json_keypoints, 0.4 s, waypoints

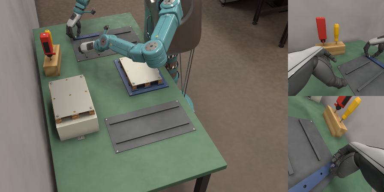R 562 -105 25, -1 0 -100, 84 55 -1, 17, tips 15 30 124, 24 61 126, 7 63 125. L 488 151 88, 0 -67 -74, -100 0 0, 44, tips 15 -7 125, 15 -87 126, 7 -44 74. Base. Camera 444 1470 1016, -14 -70 -70, -98 19 0
{"right": {"points": [562.3, -104.3, 144.8, 546.3, -114.8, 24.9, 576.9, -94.6, 24.7], "thumb": [15.1, 30.5, 124.1], "index": [24.1, 61.2, 125.7], "middle": [6.7, 62.9, 125.2]}, "left": {"points": [488.5, 231.2, 176.9, 456.5, 150.9, 87.9, 520.0, 150.8, 87.8], "thumb": [15.1, -6.9, 124.7], "index": [15.2, -87.2, 125.5], "middle": [6.5, -43.7, 74.3]}, "base": [0.0, 0.0, 0.000]}

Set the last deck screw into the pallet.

{"right": {"points": [562.1, -104.3, 143.8, 552.0, -111.0, 23.8, 571.3, -98.4, 23.7], "thumb": [15.2, 36.4, 124.2], "index": [24.3, 50.7, 124.9], "middle": [6.7, 54.8, 125.3]}, "left": {"points": [488.3, 231.2, 177.1, 456.4, 150.8, 88.0, 519.9, 150.8, 87.9], "thumb": [14.9, -6.7, 124.7], "index": [15.2, -87.5, 125.5], "middle": [6.6, -43.7, 73.9]}}
